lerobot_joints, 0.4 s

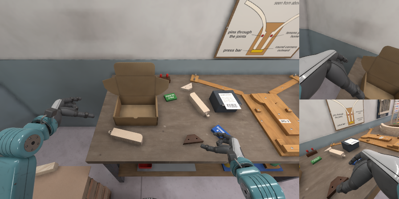R joints -30 13 2 136 -3 -44 85, 373 -253 871, 58 52 -63, 61 -79 -8, 52, tips 15 1 125, 16 92 126, 6 44 74. L joints -5 14 11 137 22 -64 65, 462 260 981, 55 -61 -57, -74 -67 0, 72, tips 15 12 123, 16 -106 124, 6 -44 75. Torso joints 329. Base. Head 0 48. Camera 140 0 1383, 67 0 -74, 0 -100 0
{"right_j1.pos": -29.6, "right_j2.pos": 12.7, "right_j3.pos": 2.1, "right_j4.pos": 135.8, "right_j5.pos": -2.6, "right_j6.pos": -44.1, "right_j7.pos": 84.6, "right_grip.pos": 54, "right_thumb_x.pos": 15.3, "right_thumb_y.pos": 0.6, "right_thumb_z.pos": 125.0, "right_index_x.pos": 15.6, "right_index_y.pos": 91.7, "right_index_z.pos": 125.8, "right_middle_x.pos": 6.2, "right_middle_y.pos": 43.7, "right_middle_z.pos": 74.5, "left_j1.pos": -4.6, "left_j2.pos": 13.9, "left_j3.pos": 11.2, "left_j4.pos": 136.6, "left_j5.pos": 21.6, "left_j6.pos": -64.1, "left_j7.pos": 65.4, "left_grip.pos": 75, "left_thumb_x.pos": 15.1, "left_thumb_y.pos": 12.3, "left_thumb_z.pos": 123.0, "left_index_x.pos": 15.6, "left_index_y.pos": -105.5, "left_index_z.pos": 123.8, "left_middle_x.pos": 6.1, "left_middle_y.pos": -43.8, "left_middle_z.pos": 74.6, "t1.pos": 328.7, "forward.pos": 0.0, "left.pos": 0.0, "turn_left.pos": 0.0, "pan.pos": 0.1, "tilt.pos": 48.0}

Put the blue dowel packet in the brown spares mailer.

{"right_j1.pos": -22.1, "right_j2.pos": 22.1, "right_j3.pos": 10.2, "right_j4.pos": 130.7, "right_j5.pos": 4.4, "right_j6.pos": -48.8, "right_j7.pos": 87.0, "right_grip.pos": 48, "right_thumb_x.pos": 15.3, "right_thumb_y.pos": 4.1, "right_thumb_z.pos": 124.3, "right_index_x.pos": 15.6, "right_index_y.pos": 88.4, "right_index_z.pos": 125.2, "right_middle_x.pos": 6.2, "right_middle_y.pos": 43.7, "right_middle_z.pos": 73.1, "left_j1.pos": -4.7, "left_j2.pos": 13.9, "left_j3.pos": 11.2, "left_j4.pos": 136.5, "left_j5.pos": 21.5, "left_j6.pos": -64.0, "left_j7.pos": 65.4, "left_grip.pos": 75, "left_thumb_x.pos": 15.1, "left_thumb_y.pos": 11.9, "left_thumb_z.pos": 123.1, "left_index_x.pos": 15.8, "left_index_y.pos": -105.6, "left_index_z.pos": 124.2, "left_middle_x.pos": 5.7, "left_middle_y.pos": -43.4, "left_middle_z.pos": 74.8, "t1.pos": 329.3, "forward.pos": 0.1, "left.pos": 0.0, "turn_left.pos": 0.0, "pan.pos": 0.2, "tilt.pos": 48.0}
